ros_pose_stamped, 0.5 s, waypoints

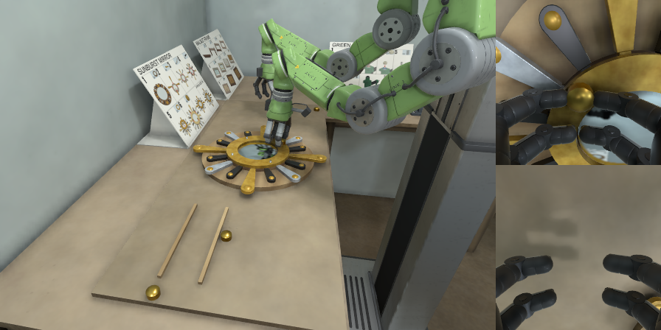R 421 -388 892, 0 0 -100, -67 75 0, 44, tips 19 -30 131, 18 30 130, -18 30 131, -18 -30 130. L 356 -89 858, 7 -2 -100, 20 98 0, 19, tips 18 19 131, 18 -16 131, -18 -9 128, -18 9 128. Base. Camera 290 786 1304, 15 -84 -52, -98 -18 0
right_pose: {position: {x: 0.4207, y: -0.3882, z: 0.8922}, orientation: {x: 0.356, y: -0.935, z: -0.002, w: 0.001}}
right_gripper: {position: 0.0438}
right_thumb: {thumb_x: 0.0185, thumb_y: -0.0299, thumb_z: 0.1307}
right_index: {index_x: 0.0184, index_y: 0.0299, index_z: 0.1304}
right_middle: {middle_x: -0.0184, middle_y: 0.0305, middle_z: 0.1307}
right_ring: {ring_x: -0.0184, ring_y: -0.0296, ring_z: 0.1304}
left_pose: {position: {x: 0.3559, y: -0.0891, z: 0.8575}, orientation: {x: 0.103, y: 0.994, z: -0.004, w: 0.035}}
left_gripper: {position: 0.0191}
left_thumb: {thumb_x: 0.0181, thumb_y: 0.0188, thumb_z: 0.1305}
left_index: {index_x: 0.0184, index_y: -0.0163, index_z: 0.1309}
left_middle: {middle_x: -0.0184, middle_y: -0.0089, middle_z: 0.1279}
left_ring: {ring_x: -0.0184, ring_y: 0.0090, ring_z: 0.1280}
base: {forward: 0.0000, left: 0.0000, turn_left: 0.000}

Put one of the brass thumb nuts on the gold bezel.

right_pose: {position: {x: 0.4207, y: -0.3881, z: 0.8922}, orientation: {x: 0.356, y: -0.935, z: -0.002, w: 0.001}}
right_gripper: {position: 0.0436}
right_thumb: {thumb_x: 0.0185, thumb_y: -0.0299, thumb_z: 0.1302}
right_index: {index_x: 0.0184, index_y: 0.0297, index_z: 0.1303}
right_middle: {middle_x: -0.0184, middle_y: 0.0307, middle_z: 0.1308}
right_ring: {ring_x: -0.0184, ring_y: -0.0301, ring_z: 0.1299}
left_pose: {position: {x: 0.3408, y: -0.1025, z: 0.8569}, orientation: {x: 0.624, y: 0.781, z: -0.020, w: 0.027}}
left_gripper: {position: 0.0041}
left_thumb: {thumb_x: 0.0181, thumb_y: 0.0147, thumb_z: 0.1295}
left_index: {index_x: 0.0184, index_y: -0.0088, index_z: 0.1275}
left_middle: {middle_x: -0.0184, middle_y: -0.0093, middle_z: 0.1276}
left_ring: {ring_x: -0.0184, ring_y: 0.0094, ring_z: 0.1277}
base: {forward: 0.0001, left: -0.0001, turn_left: 0.000}
